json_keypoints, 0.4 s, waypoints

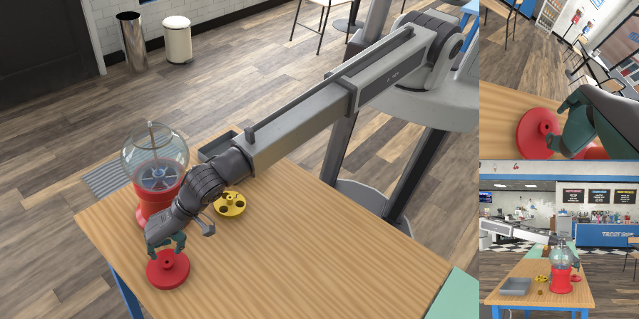R 826 -368 80, 0 0 -100, 74 -68 0, 22, tips 15 19 122, 15 76 123, 6 36 87, -8 31 78, -19 33 70. Base. Camera 1153 -5 835, -65 -34 -68, -49 87 3
{"arm": {"points": [825.4, -368.1, 200.1, 810.3, -353.8, 80.1, 840.9, -382.0, 80.1], "thumb": [14.9, 19.4, 122.0], "index": [15.1, 75.9, 122.8], "middle": [5.8, 36.0, 86.7], "ring": [-8.4, 31.2, 78.3], "little": [-18.5, 32.7, 70.3]}, "base": [0.0, 0.0, 0.000]}

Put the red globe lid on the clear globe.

{"arm": {"points": [825.8, -369.2, 158.7, 815.1, -359.1, 38.7, 836.9, -379.0, 38.7], "thumb": [14.9, 29.7, 122.0], "index": [15.3, 68.6, 122.8], "middle": [5.7, 36.0, 86.7], "ring": [-8.4, 31.1, 77.5], "little": [-18.0, 32.2, 70.6]}}
